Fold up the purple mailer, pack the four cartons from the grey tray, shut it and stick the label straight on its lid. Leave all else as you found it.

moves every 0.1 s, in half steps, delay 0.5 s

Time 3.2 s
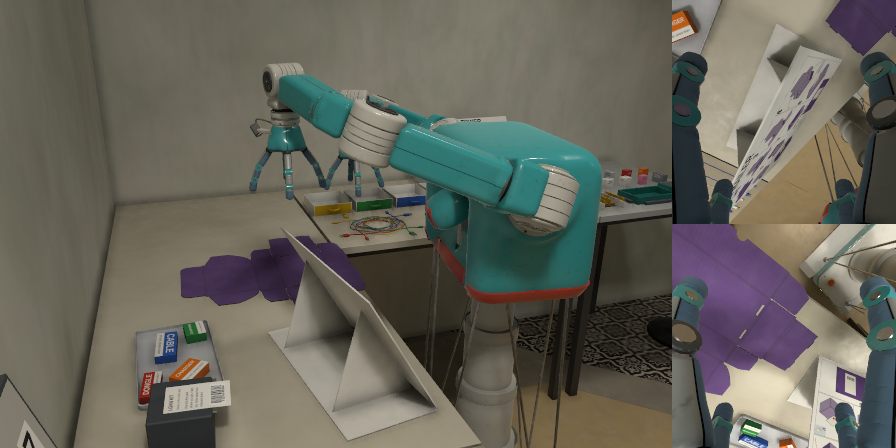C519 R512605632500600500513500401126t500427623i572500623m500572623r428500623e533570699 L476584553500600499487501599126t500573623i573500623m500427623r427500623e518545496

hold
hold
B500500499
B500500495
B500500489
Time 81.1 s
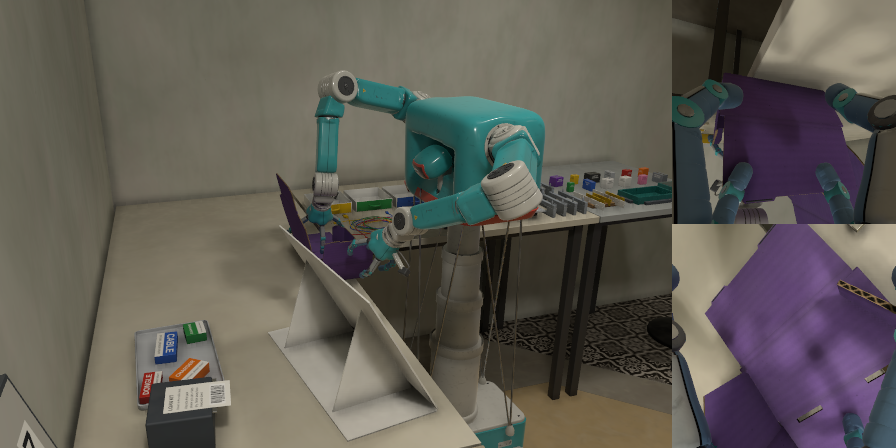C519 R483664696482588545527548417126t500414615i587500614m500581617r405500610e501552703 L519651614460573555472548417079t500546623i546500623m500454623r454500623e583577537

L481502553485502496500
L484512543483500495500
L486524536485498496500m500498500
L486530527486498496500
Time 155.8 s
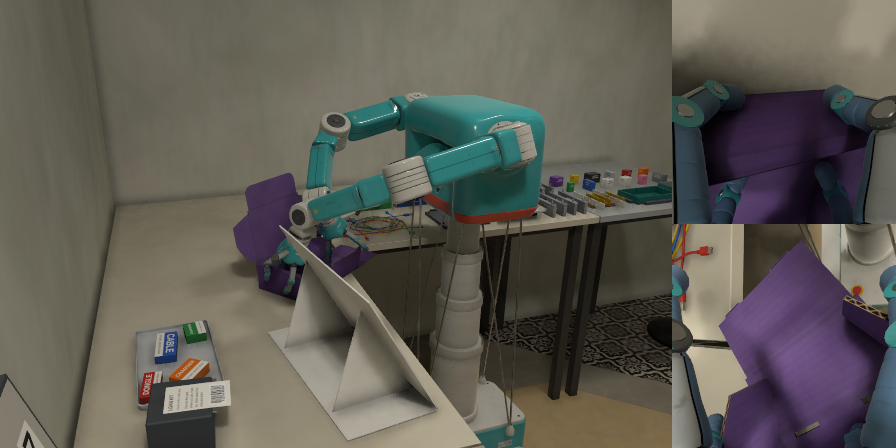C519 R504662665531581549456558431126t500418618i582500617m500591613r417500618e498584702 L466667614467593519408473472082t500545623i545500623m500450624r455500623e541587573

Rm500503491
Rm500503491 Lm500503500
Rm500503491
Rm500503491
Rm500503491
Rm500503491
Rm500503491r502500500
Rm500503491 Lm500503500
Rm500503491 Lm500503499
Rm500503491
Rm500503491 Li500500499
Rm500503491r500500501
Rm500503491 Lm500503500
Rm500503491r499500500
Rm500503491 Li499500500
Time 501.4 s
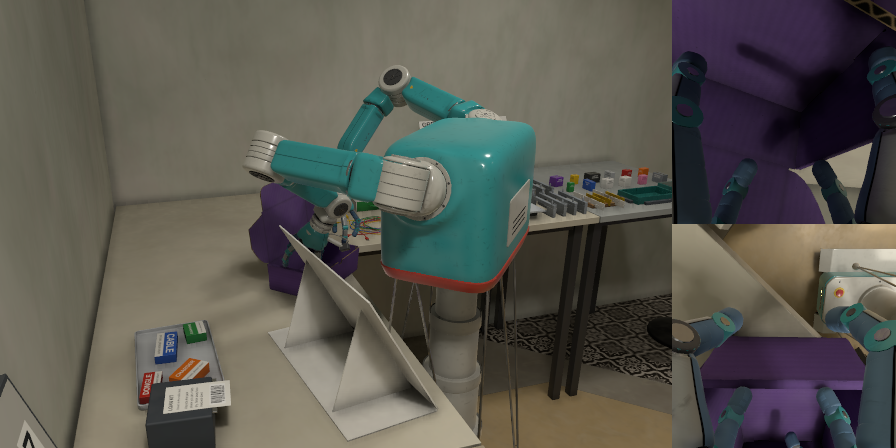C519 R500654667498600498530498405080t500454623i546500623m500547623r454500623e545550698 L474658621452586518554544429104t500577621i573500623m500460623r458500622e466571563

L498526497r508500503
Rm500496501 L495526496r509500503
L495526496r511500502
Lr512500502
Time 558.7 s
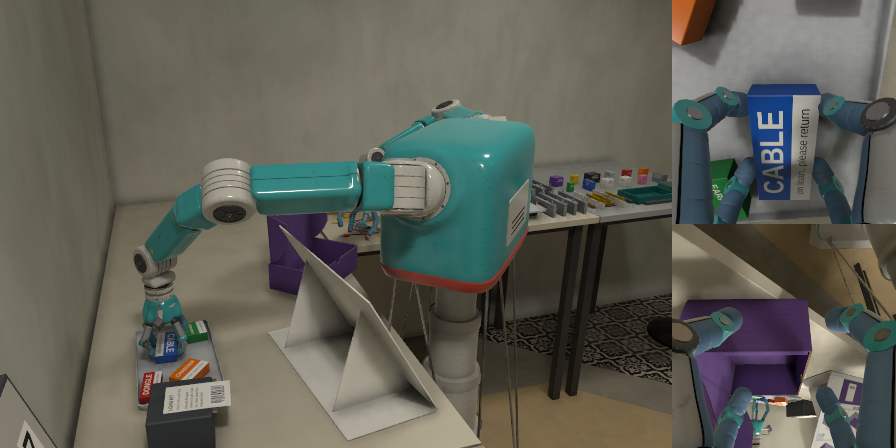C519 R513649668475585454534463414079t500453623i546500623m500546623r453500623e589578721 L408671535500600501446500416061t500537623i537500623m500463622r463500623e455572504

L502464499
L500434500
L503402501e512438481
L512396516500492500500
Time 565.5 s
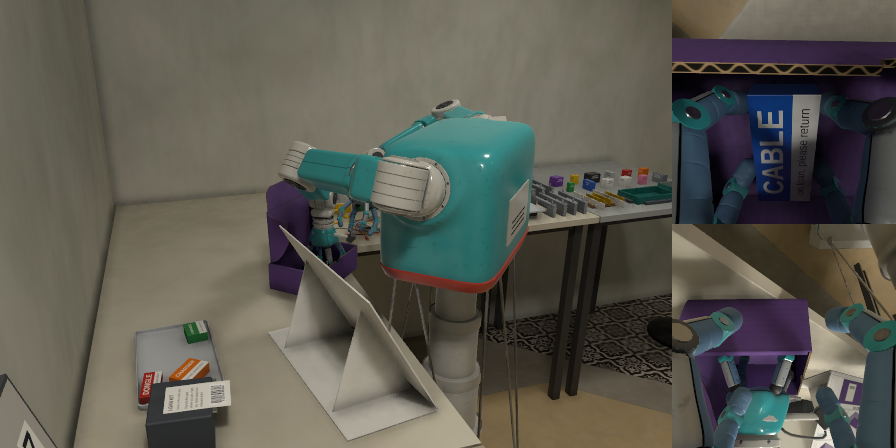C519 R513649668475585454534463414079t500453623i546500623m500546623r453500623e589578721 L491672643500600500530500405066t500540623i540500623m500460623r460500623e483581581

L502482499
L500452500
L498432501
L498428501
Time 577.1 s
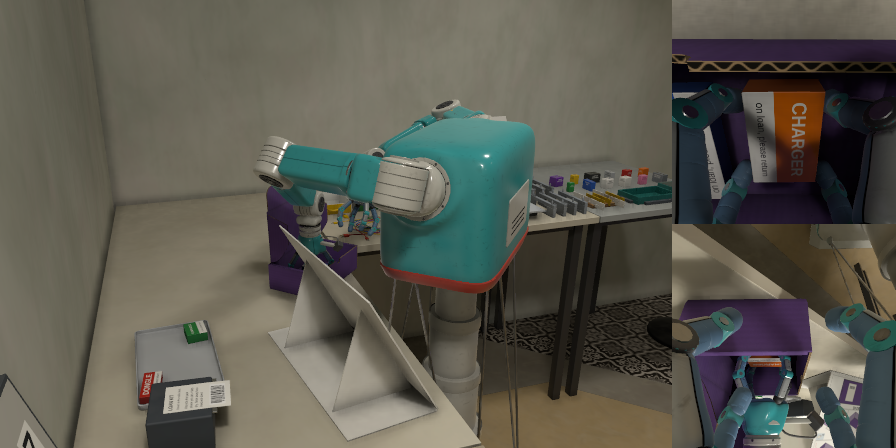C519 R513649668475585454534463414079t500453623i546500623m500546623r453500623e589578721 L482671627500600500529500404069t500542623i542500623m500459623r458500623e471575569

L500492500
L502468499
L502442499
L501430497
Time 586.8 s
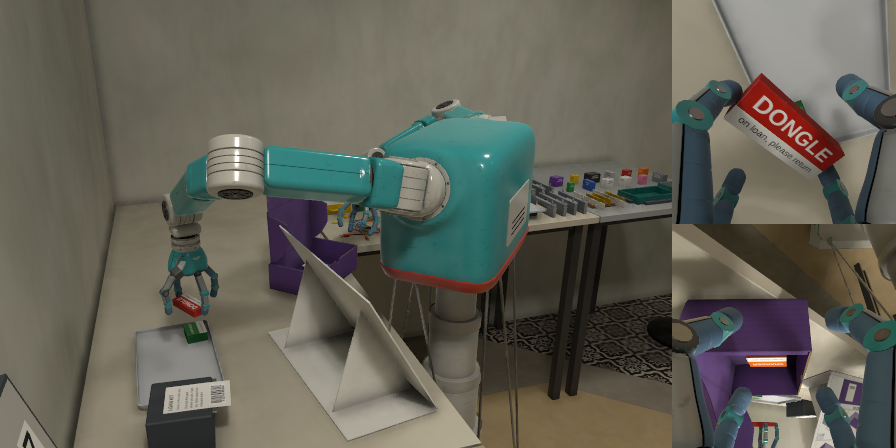C519 R513649668475585454534463414079t500453623i546500623m500546623r453500623e589578721 L425646546500600500437500422096t500555623i548500627m500445623r452500626e461557493

L559492595500444500500
L581490573500442500500
L601490549502444499500e511468549
L611490534502448499500
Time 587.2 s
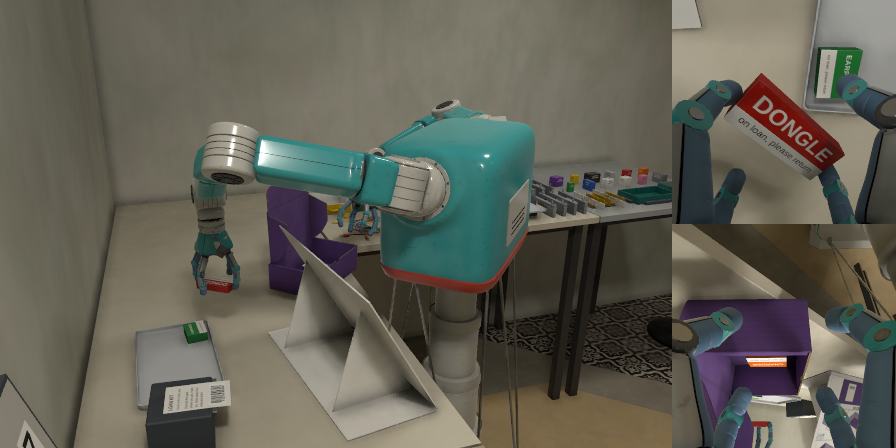C519 R513649668475585454534463414079t500453623i546500623m500546623r453500623e589578721 L434645571500600500473500404096t500555623i548500627m500445623r452500626e457555512

L614490528500456500500
L614496520500472500500
L614498516
L609500531e524484567
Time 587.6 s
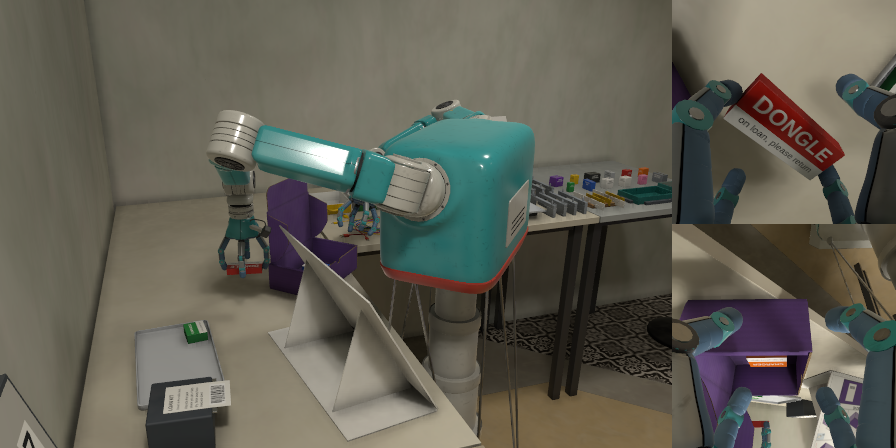C519 R513649668475585454534463414079t500453623i546500623m500546623r453500623e589578721 L450644588500600500515500401096t500555623i548500627m500445623r452500626e457551526

L599502553499502498500e529496588
L582508572499516498500e529516592
L564512585500534500500e529530588
L543512591502548499500e527542577
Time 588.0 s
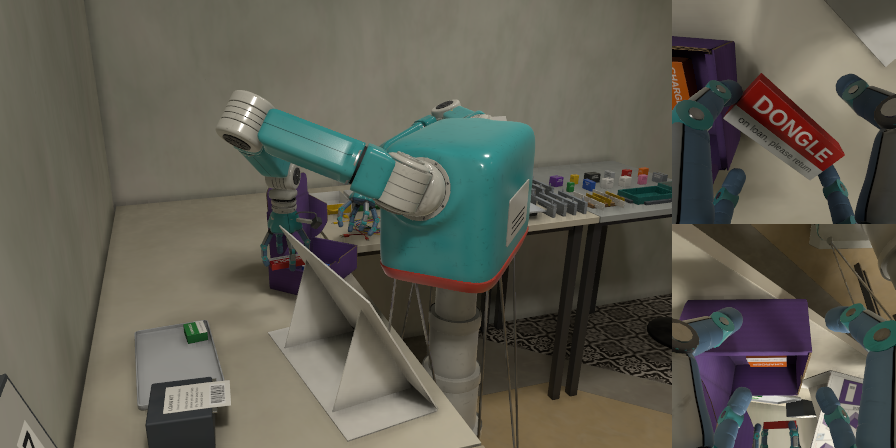C519 R513649668475585454534463414079t500453623i546500623m500546623r453500623e589578721 L476643593499600501536501407096t500555623i548500627m500445623r452500626e461545537

L523512593502558499500e525548566
L500512593500562500500
L479512594501562502500
L472514594503562501500
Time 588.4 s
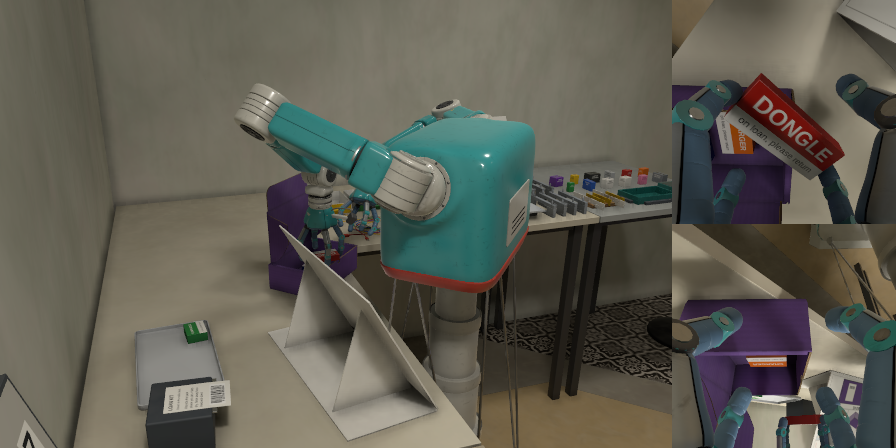C519 R513649668475585454534463414079t500453623i546500623m500546623r453500623e589577721 L492644606500600500528500404096t500555623i548500627m500445623r452500626e466546552

L473512588503558501500
L483506554501536502500
hold
hold
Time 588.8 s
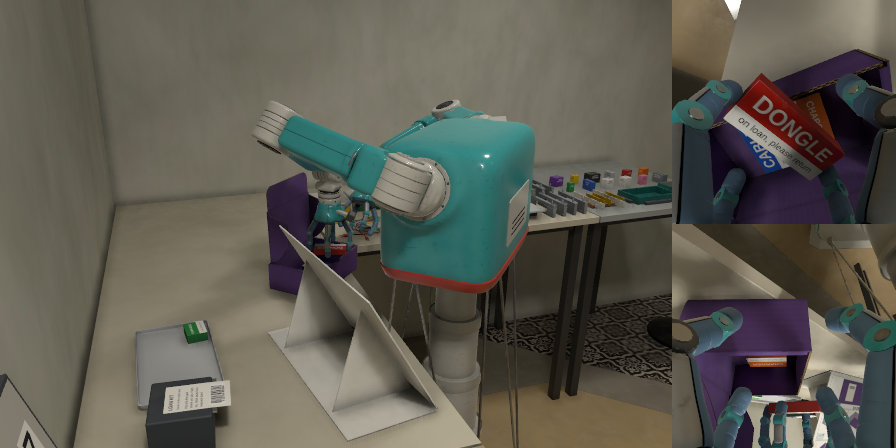C519 R513649668475585454534463414079t500453623i546500623m500546623r453500623e589578721 L494648629500600500479500402096t500555623i548500627m500445623r452500626e473560570

hold
hold
hold
L499528503
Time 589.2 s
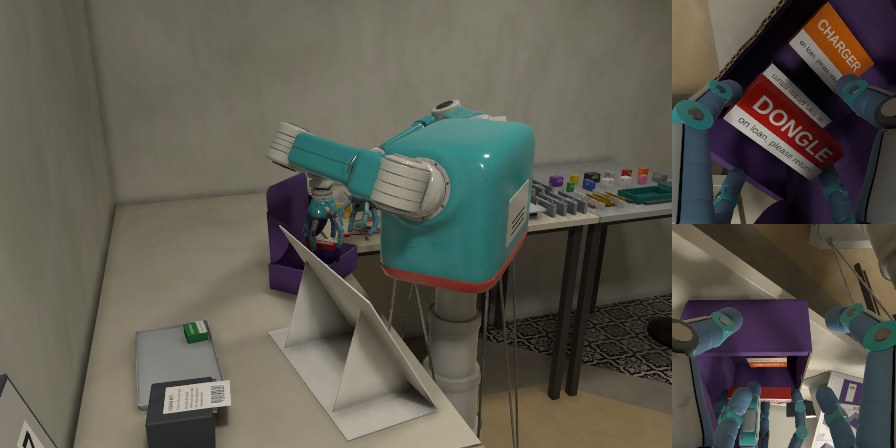C519 R513649668475585454534463414079t500453623i546500623m500546623r453500623e589578721 L491650642500600500452500412096t500555623i548500627m500445623r452500626e477568576

L497558507500498500500e513538513
L496568505
L498560501
L502540499
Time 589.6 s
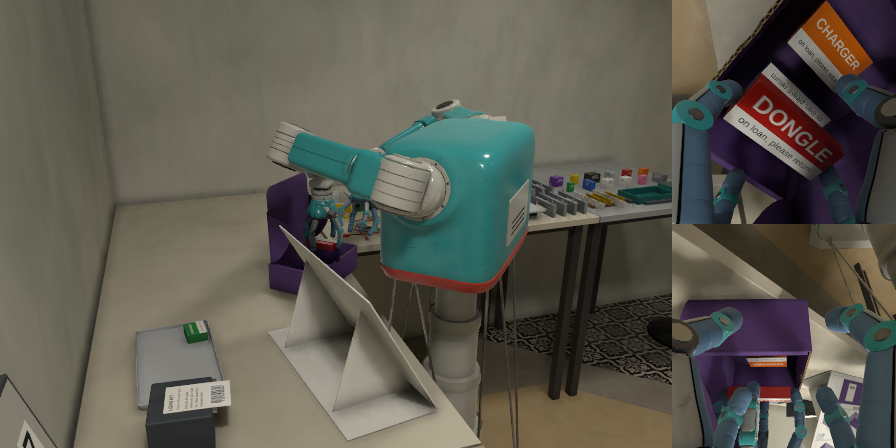C519 R513649668475585454534463414079t500453623i546500623m500546623r453500623e589578721 L490650642500600500453500412096t500555623i548500627m500445623r452500626e477568576

L502520499
L502508499
hold
hold
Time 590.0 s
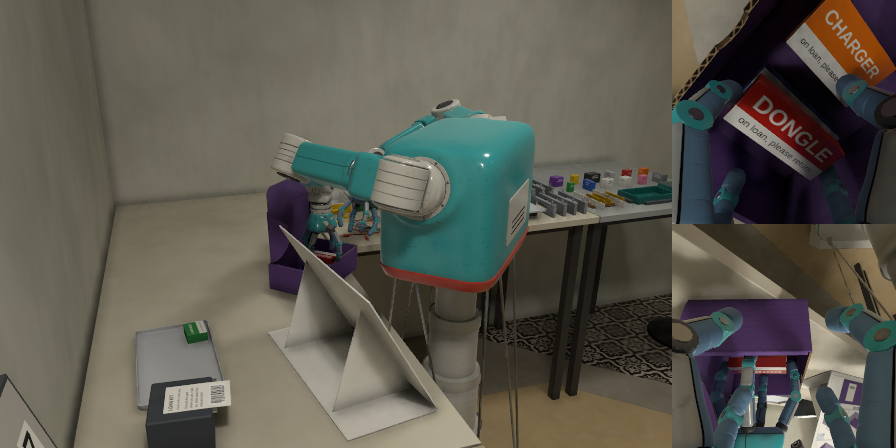C519 R513649668475585454534463414079t500453623i546500623m500546623r453500623e589577721 L490663643500600500453500412096t500555623i548500627m500445623r452500626e479575578

hold
Lt500494500i509500497m500506500r493500497
L502490499t500490500i502500498m500512500r499500498
L504454495t500501500i506500497m500499500r494500497
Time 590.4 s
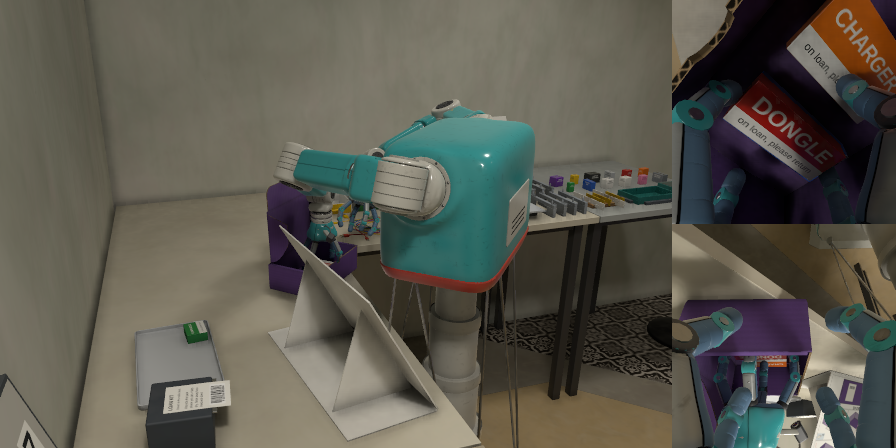C519 R513649668475585454534463414079t500453623i546500623m500546623r453500623e589577721 L490667643500600500453500412096t500555623i548500627m500445623r452500626e480580579

L509418488500496500500e483436487
L517414466500482500500i505500498e477418474
L524428442499464498500i503500499
L527452421499450498500
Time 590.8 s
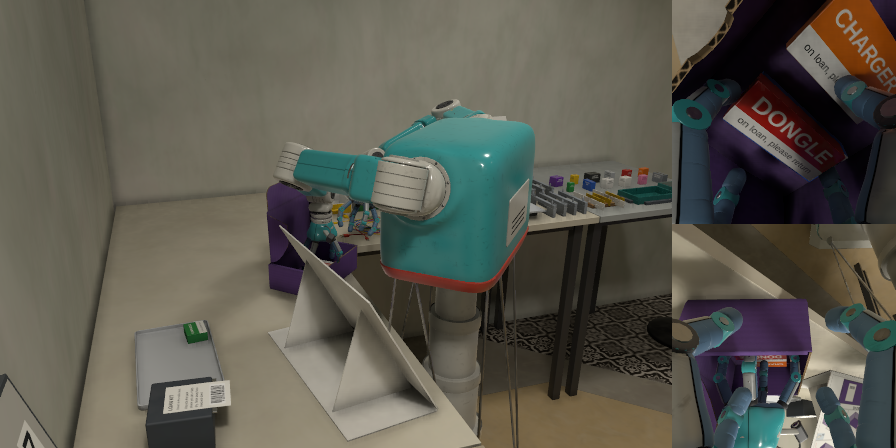C519 R513649668475585454534463414079t500453623i546500623m500546623r453500623e589577721 L490667643500600500453500412086t500550623i551500625m500450623r449500625e480580579

L526474407499442498500
L519482403499438498500
L506482404499436498500e480444447
L484482403497440499500
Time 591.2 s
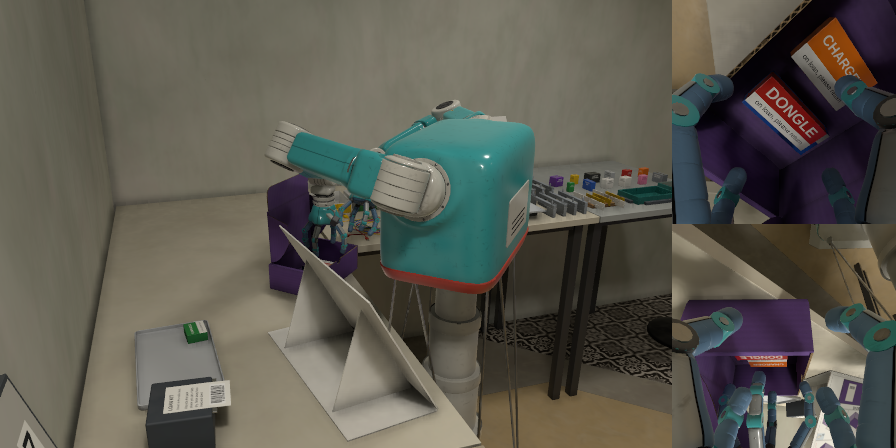C519 R513649668475585454534463414079t500453623i546500623m500546623r453500623e589578721 L492652637499600501462500407095t500554623i554500623m500446623r446500623e477568576

L464482405498448501500
L439486413500466500500
L417488426500486500500e470486406
L401492447e475500419
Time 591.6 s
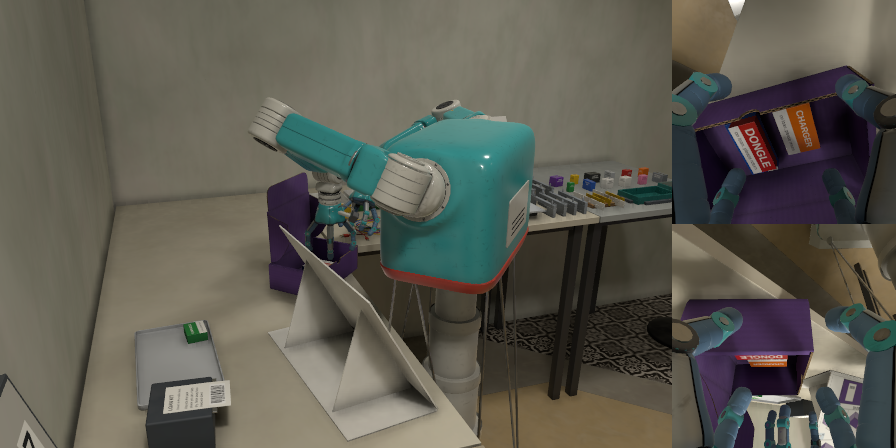C519 R513649668475585454534463414079t500453623i546500623m500546623r453500623e589578721 L496646615500600501512501401096t500555623i555500623m500445623r445500623e470550561

L391494469e478514436
L387498479e481522448
L388502476e484526458
L388504469e487524459
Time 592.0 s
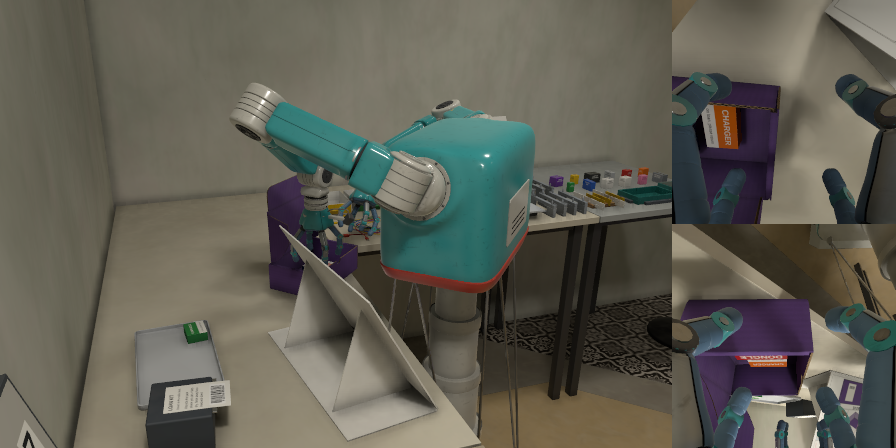C519 R513649668475585454534463414079t500453623i546500623m500546623r453500623e589578721 L483643596500600501538501408096t500555623i555500623m500445623r445500623e463544542

L392504459500498500500
L407506441
L423508422
L439508406499498503500e500510430
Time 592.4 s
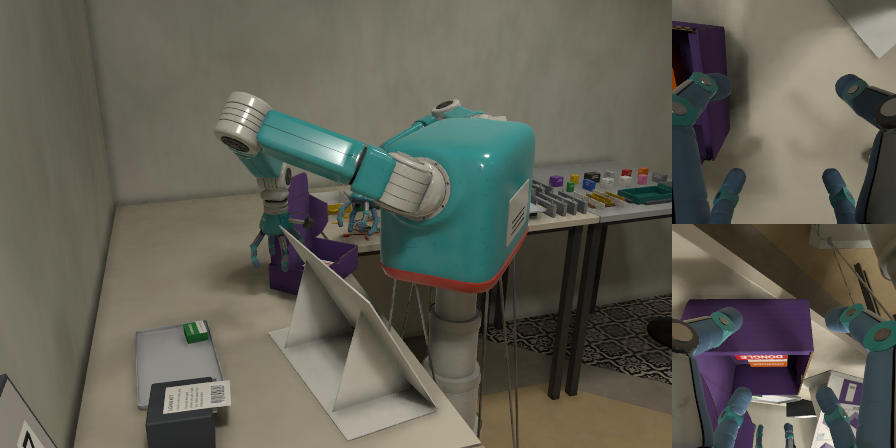C519 R513649668475585454534463414079t500453623i546500623m500546623r453500623e589578721 L462643590500600500538500407096t500555623i555500623m500445623r445500623e460547532

L452508396e507502426
L459510392501498502500e512500426
L463510399e514506429
L479504438
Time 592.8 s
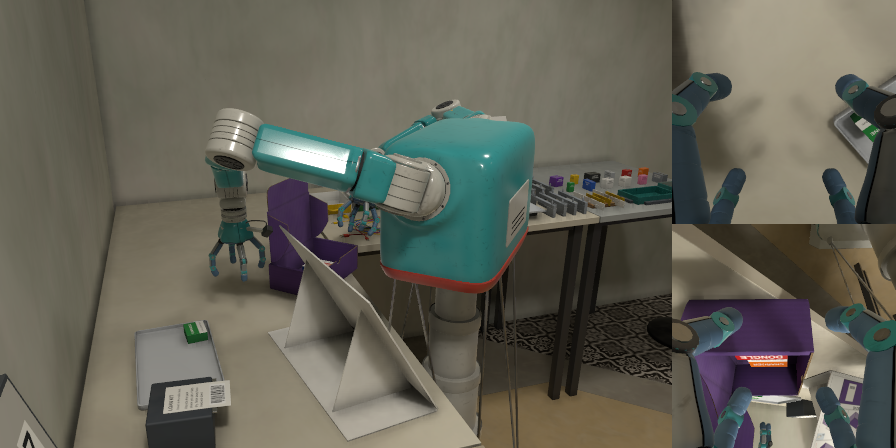C519 R513649668475585454534463414079t500453623i546500623m500546623r453500623e589578721 L437645577501600500539500408096t500555623i555500623m500445623r445500623e457554517

L495500480
hold
hold
L480530510t500494500i496500500m500505500r504500500
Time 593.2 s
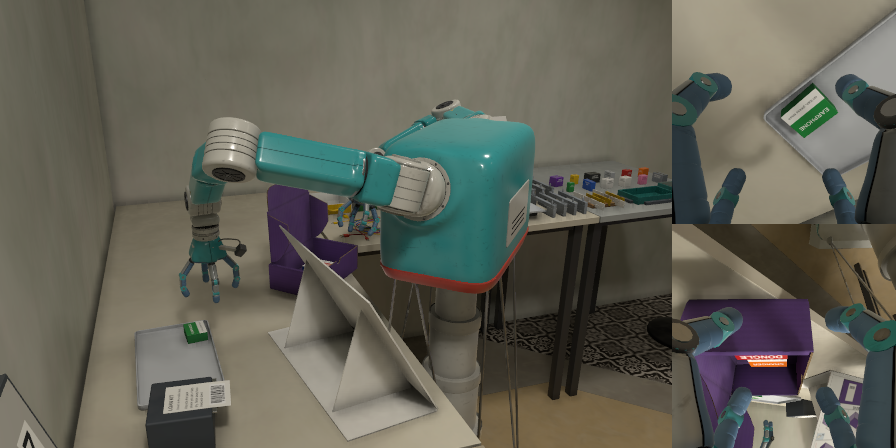C519 R513649668475585454534463414079t500453623i546500623m500546623r453500623e589578721 L428647556500600501540501408096t500555623i555500623m500445623r445500623e458554505

L463564520t500487500i488500500m500512500r512500500
L469582518500502500500i488500500m500512500r512500500
L483582510t500502500i498500500m500502500r502500500
L495560503t500499500i493500500m500507500r507500500e491542524
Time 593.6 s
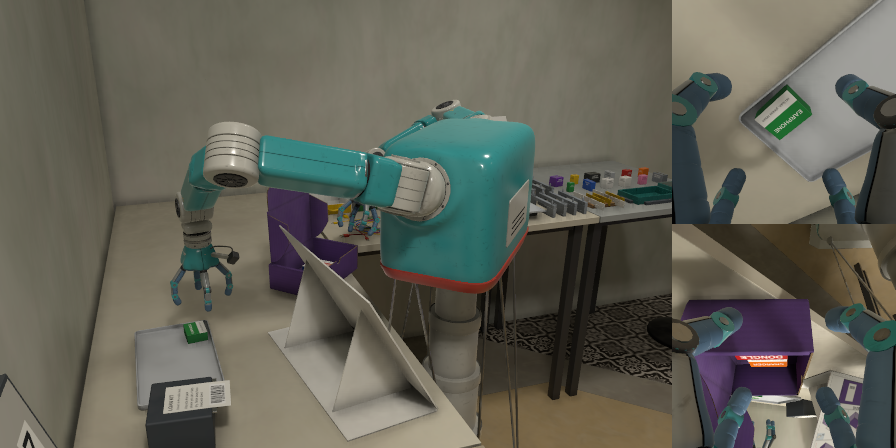C519 R513649668475585454534463414079t500453623i546500623m500546623r453500623e589578721 L427648551500600500540501408096t500555623i555500623m500445623r445500623e459555499

L502536499t500501500i496500500m500503500r504500500e494524517
L502516499t500501500i496500500m500504500r504500500e499510505
Lt500494499i487500498m500513498r513500498e499502503
Lt500498500i498500500m500502500r502500500
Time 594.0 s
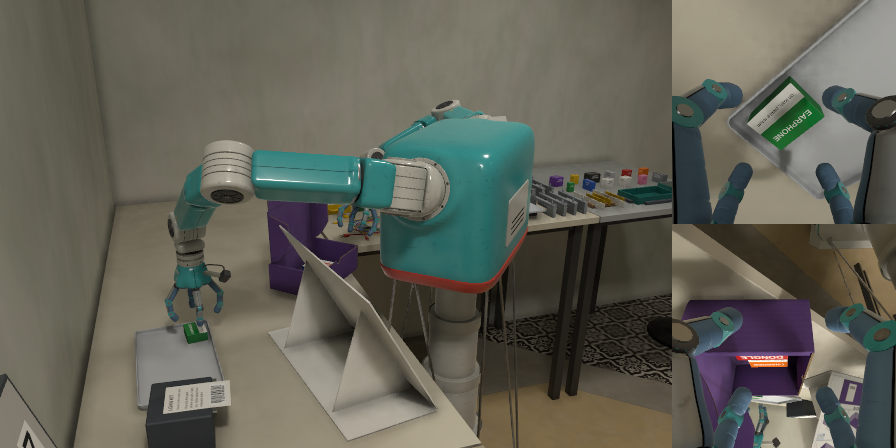C519 R513649668475585454534463414079t500453623i546500623m500546623r453500623e589578721 L420665555500600500539500408075t500544623i545500623m500456623r455500623e455568508

Lt500491499i491500499m500509499r509500499
Lt500499500i505500501m500494501r494500501
Lt500497500i497500500m500503500r503500500
Lt500496501i496500501m500504501r504500501
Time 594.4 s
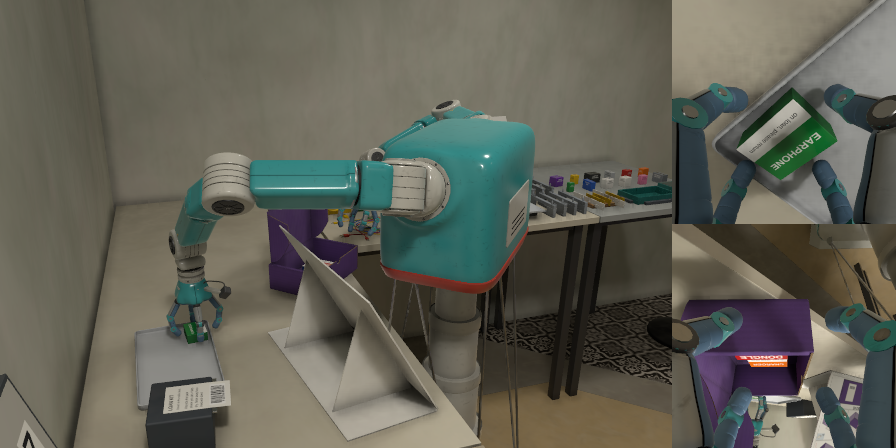C519 R513649668475585454534463414079t500453623i546500623m500546623r453500623e589578721 L420670554500600500539500408071t500545623i540500623m500461623r460500623e454570510

Li495500500m500505500r505500500
Lt500495500i495500500m500505500r505500500
Lt500499500i495500500m500501500r505500500
Li495500500r505500500
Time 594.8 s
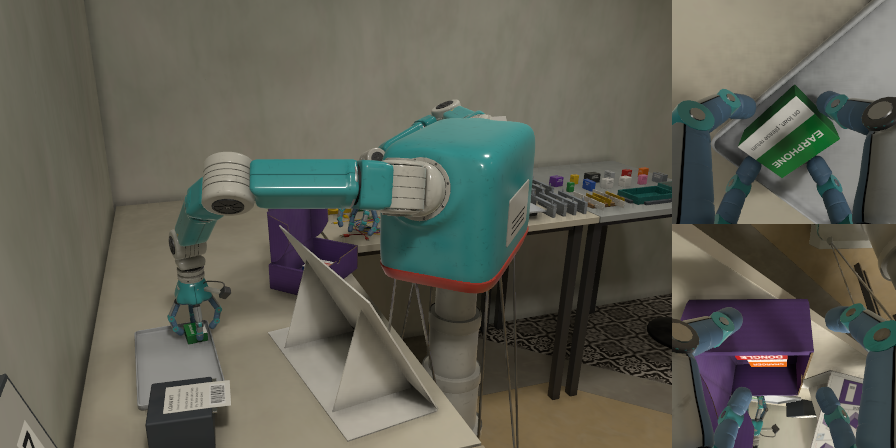C519 R513649668475585454534463414079t500453623i546500623m500546623r453500623e589578721 L420670554500600500539500408063t500540623i537500623m500463623r463500623e454570510

Li495500500r500500499
Li495500500r499500500
Li495500500
Li499500500r501500500
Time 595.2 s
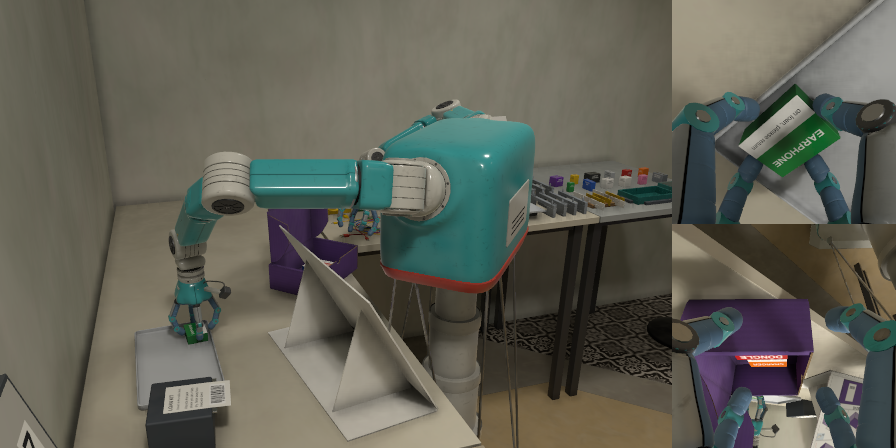C519 R513649668475585454534463414079t500453623i546500623m500546623r453500623e589578721 L420670554500600500539500408056t500536624i531500623m500467623r468500623e454570510

Lt500493498i492500497m500509497r509500497
Lt500487497i485500494m500517495r517500495
Lt500484495i480500491m500522492r521500492
Lr519500493
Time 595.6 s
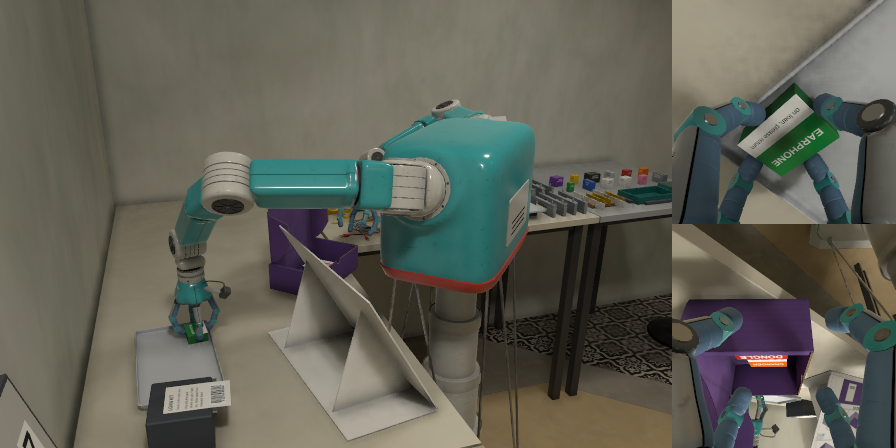C519 R513649668475585454534463414079t500453623i546500623m500546623r453500623e589578721 L420670554500600500539500408056t500536624i527500623m500467623r468500623e454570510

hold
hold
L502476499
L502450499
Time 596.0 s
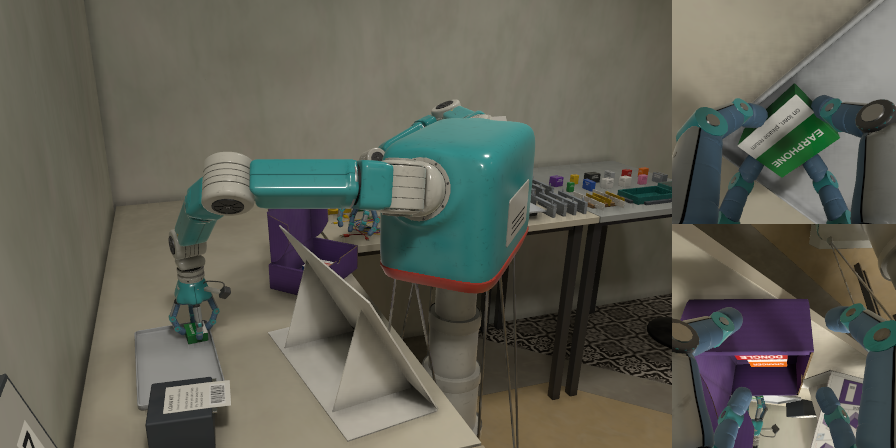C519 R513649668475585454534463414079t500453623i546500623m500546623r453500623e589578721 L420670554500600500539500408052t500535623i525500623m500469623r471500623e454570510

L502416499
L505394504
L521404527e511444498
L540430555e505454525
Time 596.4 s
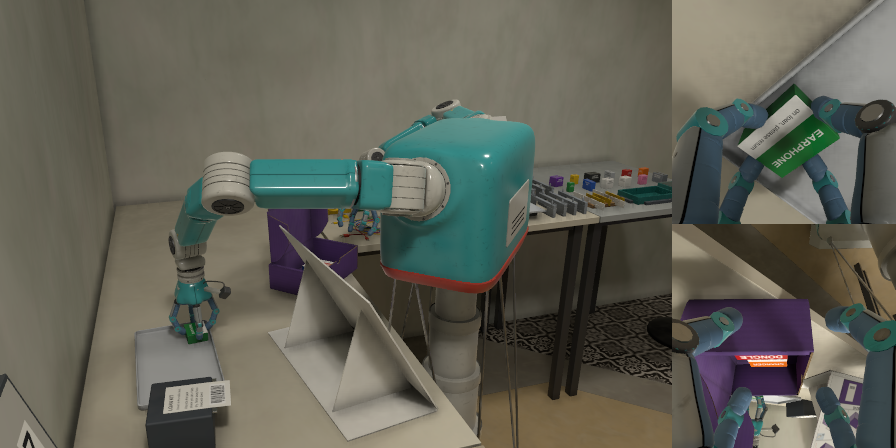C519 R513649668475585454534463414079t500453623i546500623m500546623r453500623e589578721 L420669554500600500539500408052t500534623i525500623m500469623r471500623e455569509

L554462579e499474545
L564484592499502498500e496486560
L570494594e497492569
L575494588e500490567
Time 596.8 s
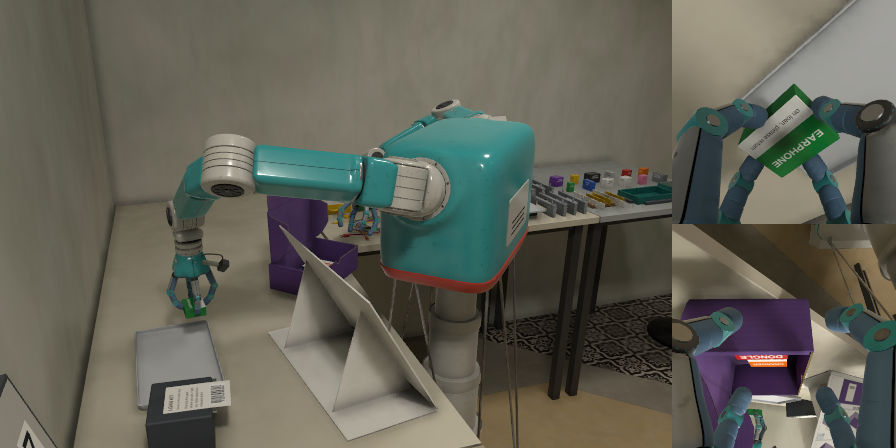C519 R513649668475585454534463414079t500453623i546500623m500546623r453500623e589578721 L422649557499600501539501408052t500534623i525500623m500469623r471500623e457558506

L590492570e507480554
L604490550
L613490537
L614490532
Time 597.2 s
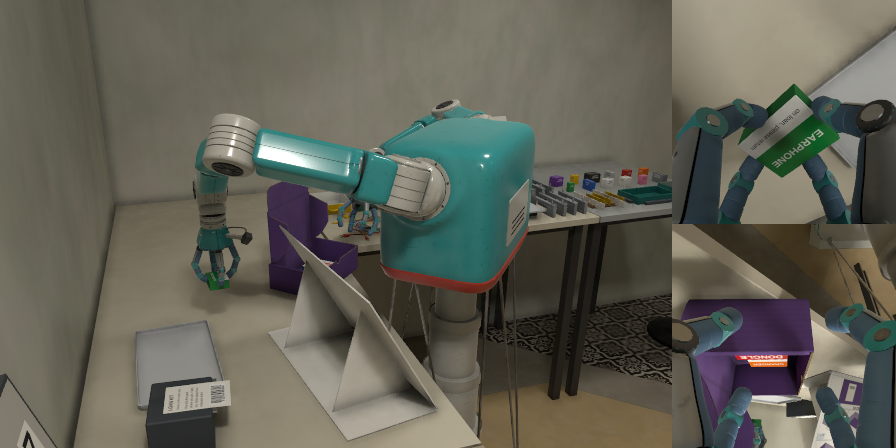C519 R513649668475585454534463414079t500453623i546500623m500546623r453500623e589578721 L435645576500600500538500408052t500534623i525500623m500469623r471500623e457553518

L616494522
L614496516e520478553
L609500531e526482571
L602504554500504500500
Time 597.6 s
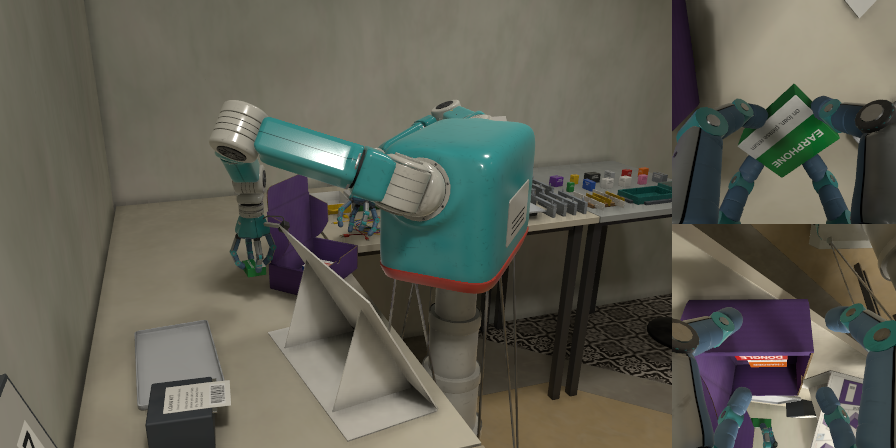C519 R513649668475585454534463414079t500453623i546500623m500546623r453500623e589578721 L457643589500600500538500408052t500534623i525500623m500469623r471500623e459548529

L583508574499516498500
L564510585499532498500
L539512586502548499500e525536573
L512512579502558499500
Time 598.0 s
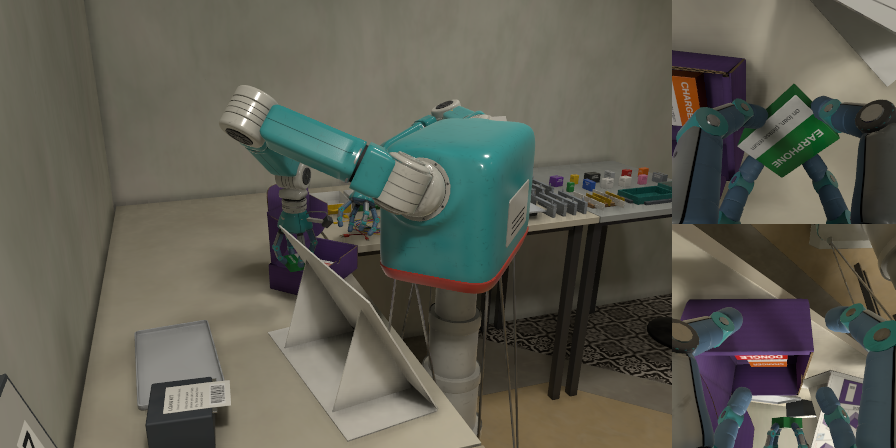C519 R513649668475585454534463414079t500453623i546500623m500546623r453500623e589578721 L481643595500600500538500408052t500534623i525500623m500469623r471500623e463544542

L480512561503562501500
L455514545501562502500
L441514538501562502500
L442512532500560500500
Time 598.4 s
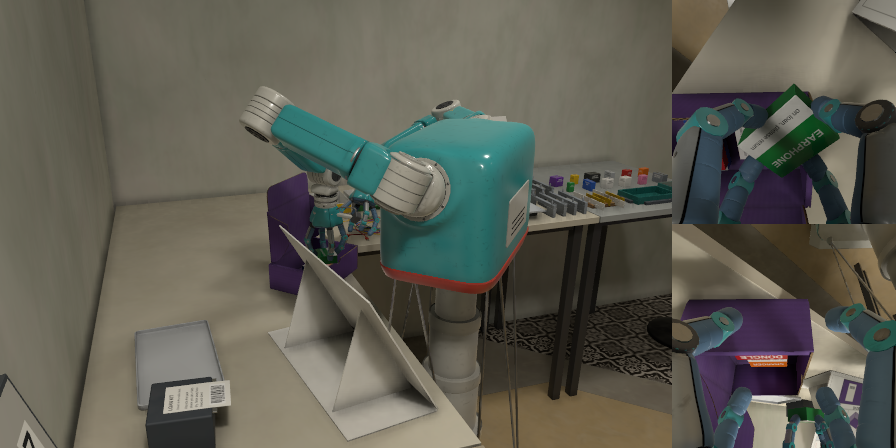C519 R513649668475585454534463414079t500453623i546500623m500546623r453500623e589578721 L495645610500600500521500402052t500534623i525500623m500469623r471500623e468547556

L465506519500538500500e499518503
Le502502503
hold
hold
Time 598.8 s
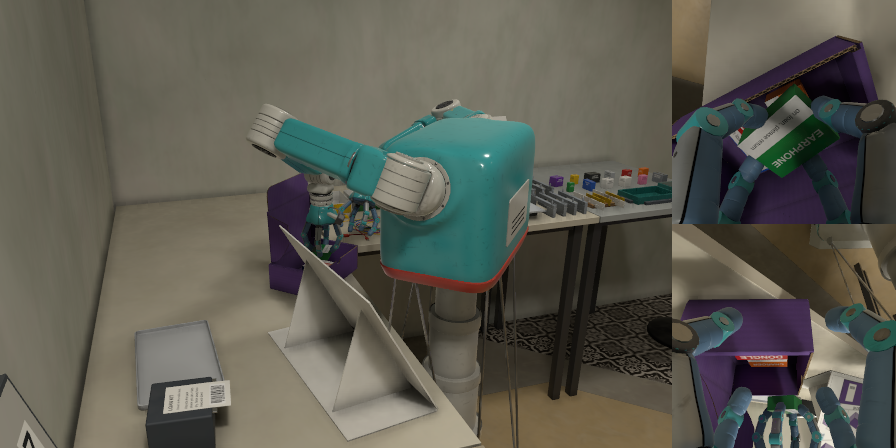C519 R513649668475585454534463414079t500453623i546500623m500546623r453500623e589578721 L487649624500600500469500405052t500534623i525500623m500469623r471500623e469560564

L502518499501502502500
L503538501501504502500
L503552501
L500554500
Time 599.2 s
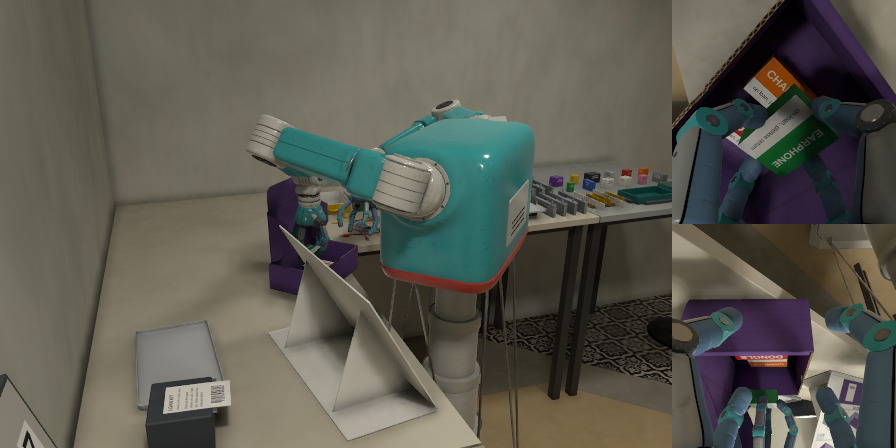C519 R513649668475585454534463414079t500453623i546500623m500546623r453500623e589577721 L483650627500600500454500411052t500534623i525500623m500469623r471500623e468562565

L501540497
L502522499
hold
L502500499
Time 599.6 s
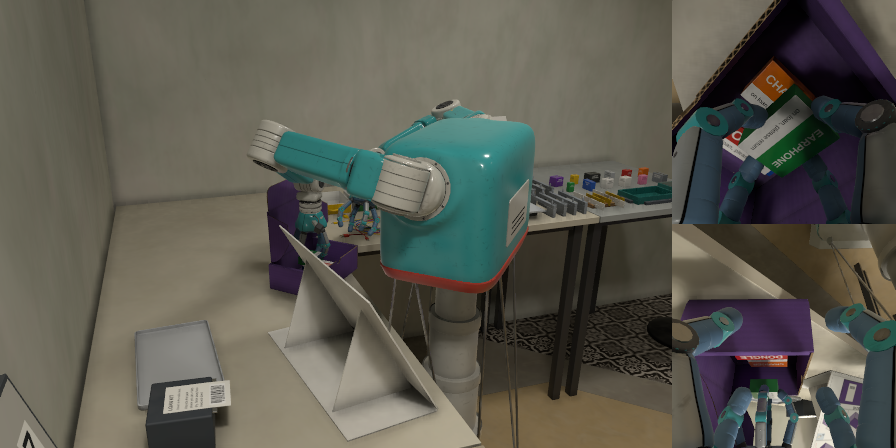C519 R513649668475585454534463414079t500453623i546500623m500546623r453500623e589578721 L483658627500600500452500412052t500534623i525500623m500469623r471500623e469568566

hold
hold
Lt500493498i490500496m500511497r510500497
Lt500501500i499500500m500501500r501500500
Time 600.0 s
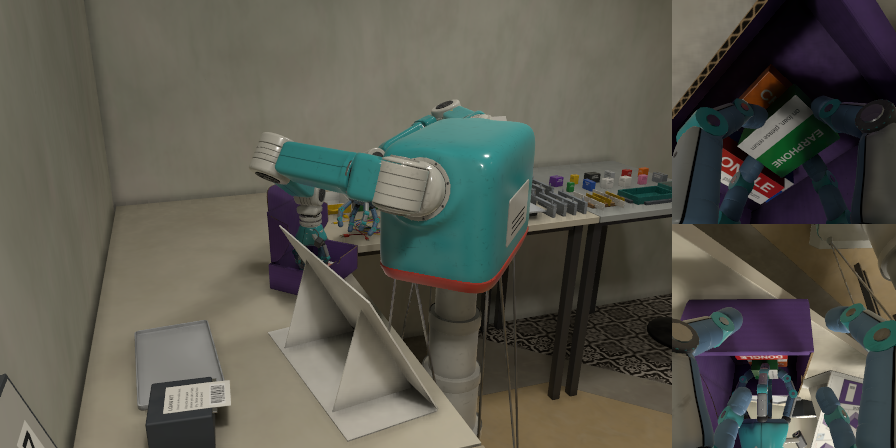C519 R513649668475585454534463414079t500453623i546500623m500546623r453500623e589578721 L483665627500600500452500412052t500534623i525500623m500469623r471500623e469572567

Lt500501500i501500500m500499500r499500500
Lt500502500i503500500m500497500r497500500
Lt500503500i504500500m500497500r497500500
Lt500508500i512500500m500492500r490500500
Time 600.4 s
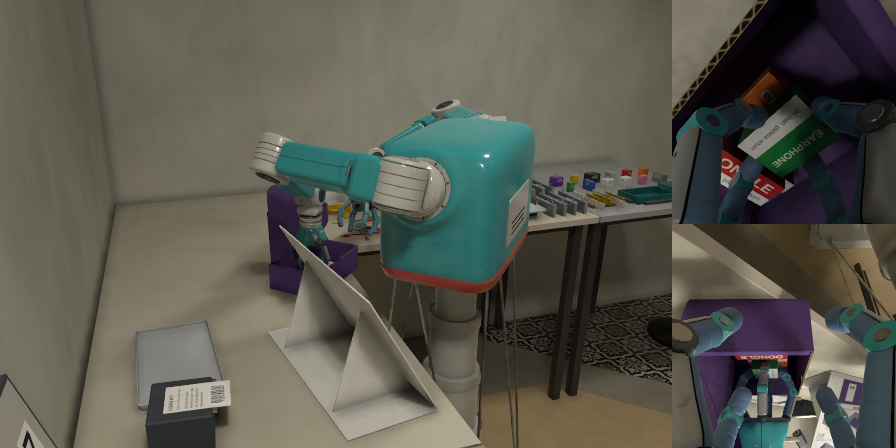C519 R513649668475585454534463414079t500453623i546500623m500546623r453500623e589578721 L483665627500600500452500412052t500535623i525500623m500469623r471500623e469572567

Lt500506500i513500500m500493500r491500500
Lt500502500
Li506500500
hold
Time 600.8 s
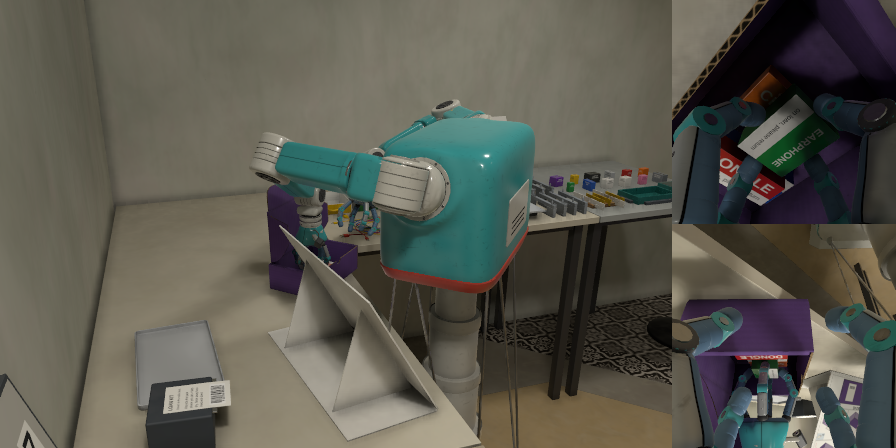C519 R513649668475585454534463414079t500453623i546500623m500546623r453500623e589578721 L483665627500600500452500412058t500537623i528500623m500466623r468500623e469572567

L502480499t500499500e500484500
L502450499e499462494
L509424504500508500500e499450491
L524412509499522498500e504450495
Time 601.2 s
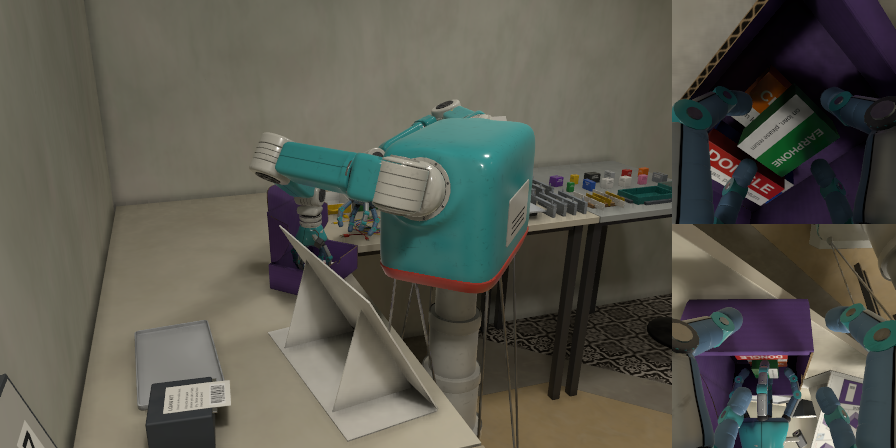C519 R513649668475585454534463414079t500453623i546500623m500546623r453500623e589578721 L483665627500600500452500412069t500542623i540500623m500459623r459500623e469572567

L536410518500536500500e512452505
L548422522500548500500e517466513
L542446519500542500500e516480516
L521476508500520500500e511488510
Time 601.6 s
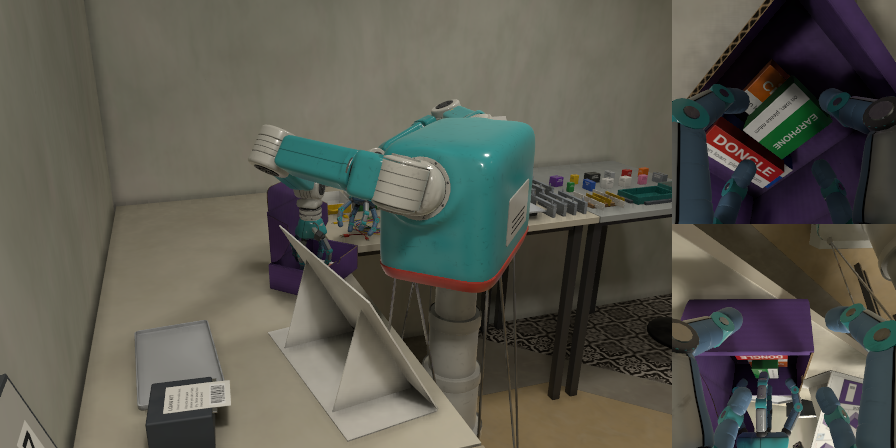C519 R513649668475585454534463414079t500453623i546500623m500546623r453500623e589578721 L484655627500600500450500413069t500541623i541500623m500459623r459500623e469566566

Le502500503
hold
L500498500500500500500
hold
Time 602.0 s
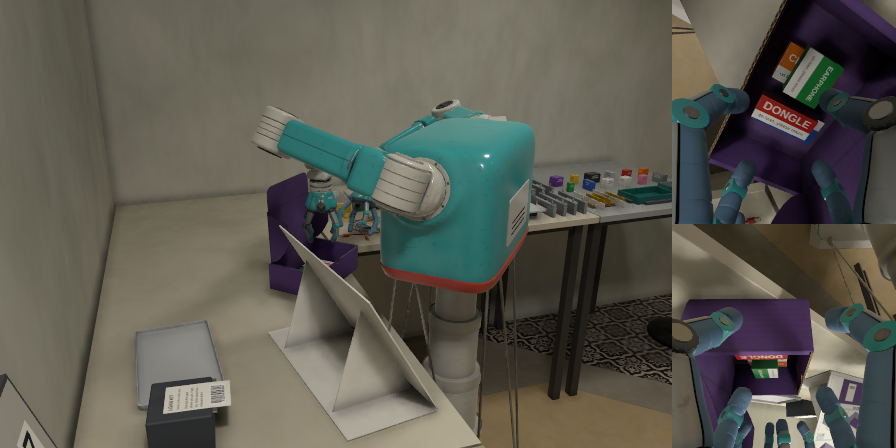C519 R513649668475585454534463414079t500453623i546500623m500546623r453500623e589578721 L492639632500600500426500432069t500541623i541500623m500459623r459500623e472557568

hold
R489512486 L505446497513506525500t500505500i505500500m500495500r495500500
R479524473500502500500 L507394496524512548500e536384486
R486516480 L497378502523520554500e546382484
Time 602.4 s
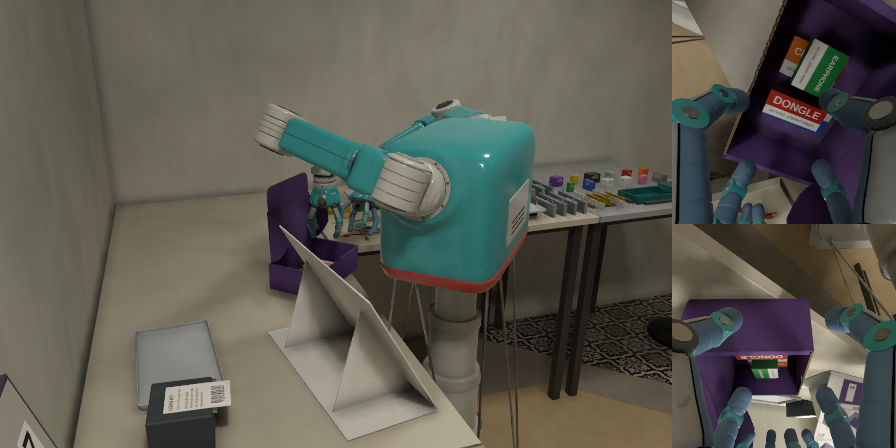C519 R513649668475585454534463414079t500453623i546500623m500546623r453500623e589578721 L492639632500600500425500434069t500541623i541500623m500459623r459500623e472557568

L480388510516528551500e544408483
L453400526506538545500e529438483
L429422537497542539500i501500500m500499500e514470489
L414460547500530539500e507496503
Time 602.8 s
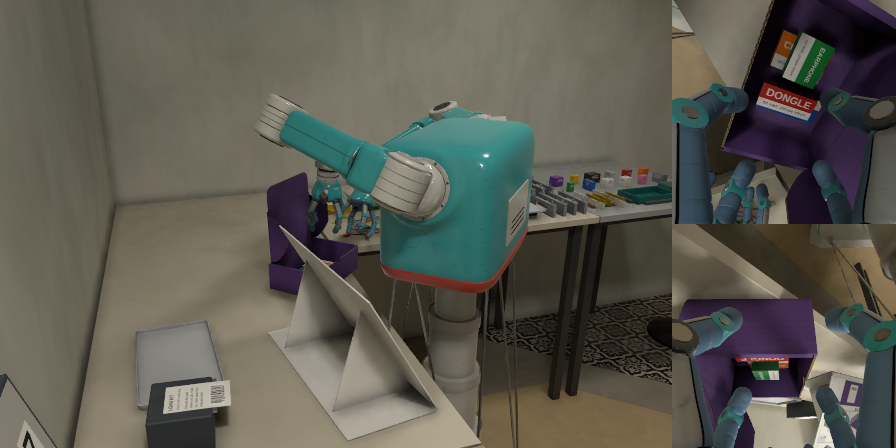C519 R510652665475585454533462413079t500453623i546500623m500546623r453500623e585580721 L492627632482598510423492437075t500545623i544500623m500456623r456500623e476544566

L412494548507516540500e504514519
L446506530507508524500e502514515
L483502510e500506504
hold
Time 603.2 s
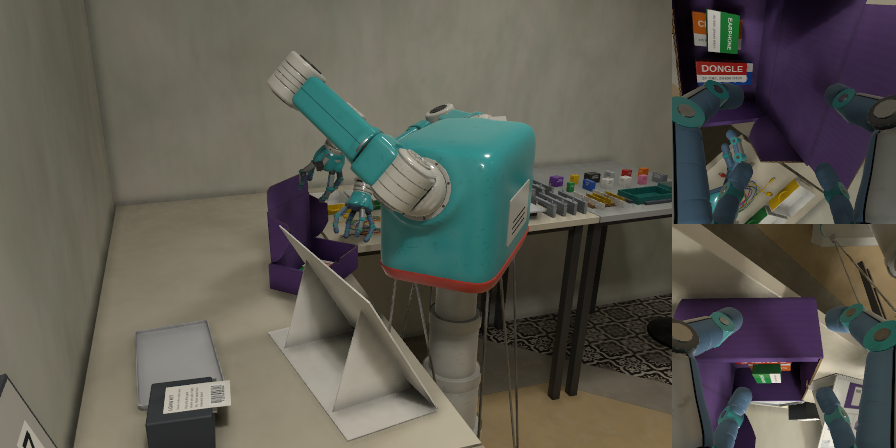C519 R510653664475585454533463413079t500453623i546500623m500546623r453500623e584581721 L482606638455586525415467458078t500546623i546500623m500454623r454500623e482530563

hold
L502498499501500502500
hold
Le487514498
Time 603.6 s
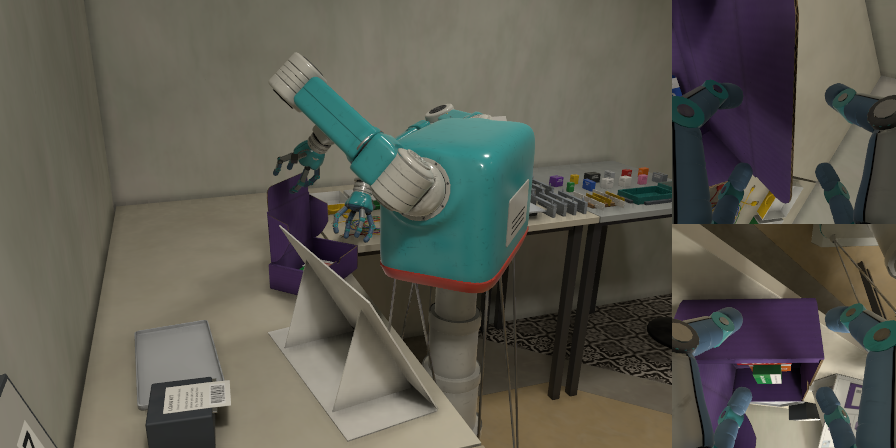C519 R510653665475585454533463413079t500453623i546500623m500546623r453500623e584581721 L469605645442575532419453464079t500546623i546500623m500454623r454500623e483532565

Le466538494
Le455556492
Le455564492
Le461566493
